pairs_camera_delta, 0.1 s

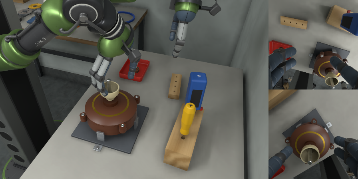R -45 -22 598, -3 77 64, -76 40 -52, 76, tips 0 -47 145, 12 46 147, -12 46 147. L 120 -130 659, -10 70 71, -14 70 -71, 61, tips 0 40 145, 12 -39 147, -12 -39 147. Base. Camera 597, 0 -75 -66

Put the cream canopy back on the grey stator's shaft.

done
